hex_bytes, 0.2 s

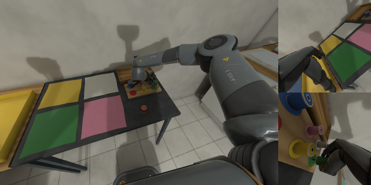R 109 501 546, 68 73 1, -3 1 100, 24, tips 16 25 123, 25 65 124, 6 66 124, -14 43 56. L -550 322 103, 0 100 0, 21 0 -98, 96, tips 17 13 122, 29 -106 123, 6 -107 125, -18 -107 121. Base. Head -12 48. Camera 553, 0 74 67, 100 0 0

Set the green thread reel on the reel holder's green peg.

825802829800800800E6C800800800800800800800800800800800800800800800800800800000800800800800800800800800800800800800800800800800800
